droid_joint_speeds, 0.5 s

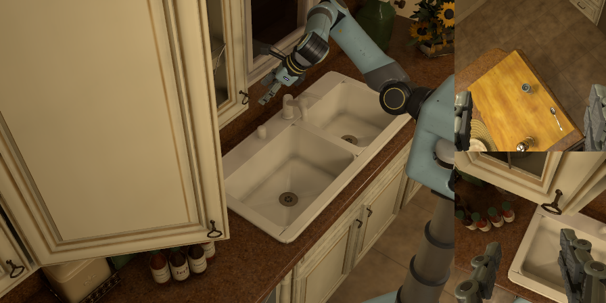R joints 28 119 124 91 -104 -95, 296 -542 1535, 19 -58 -80, -90 -42 9, 60. L joints 22 121 78 -46 80 -49, 391 573 1655, 64 -19 -75, -55 -79 -28, 104. Torso joints 688. Camera 1219 226 2442, -51 -52 -69, -67 74 -7

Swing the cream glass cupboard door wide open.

[-0.46, 0.04, -0.19, -0.11, -0.15, 0.34, 0.42, 0.01, 0.00, 0.00, 0.00, 0.00, 0.00, 0.00, 0.000]
